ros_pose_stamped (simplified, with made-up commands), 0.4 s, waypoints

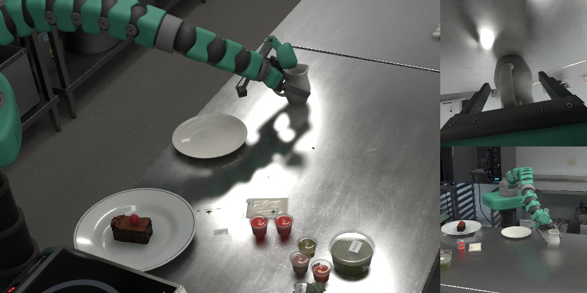R 895 -183 52, 79 7 -61, -9 100 -1, 101. Camera 286 -1801 1140, 18 78 -60, 95 -29 -9
pose: {position: {x: 0.8946, y: -0.1830, z: 0.0520}, orientation: {x: -0.040, y: 0.897, z: 0.017, w: 0.440}}
gripper: {position: 0.1010}

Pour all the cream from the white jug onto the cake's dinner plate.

pose: {position: {x: 0.8949, y: -0.1830, z: 0.0522}, orientation: {x: -0.041, y: 0.896, z: 0.017, w: 0.443}}
gripper: {position: 0.0558}
